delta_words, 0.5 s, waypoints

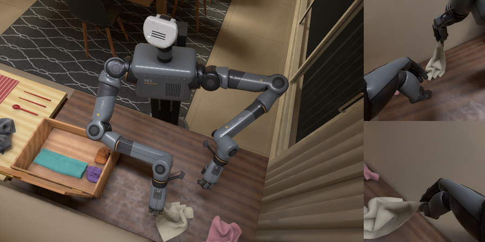R -18 1087 108, -4 97 -23, -17 -23 -96, 0, tips 17 42 122, 24 55 124, 6 55 124, -13 49 121. L 179 1074 248, -23 97 5, 25 0 97, 30, tips 17 -24 124, 26 -70 125, 6 -70 124, -15 -71 121. Base. Camera 2074, 7 89 45, 100 -8 0

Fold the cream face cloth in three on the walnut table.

R left 15 up 71 away 16 tipnear 2 cw 3 tipleft 1t504524488i499483493m500492496r500500500 L left 1 up 2 away 3 tipaway 2 ccw 6 tipleft 8 close 1t500500500i500500500m500500500r501500500 B500500500
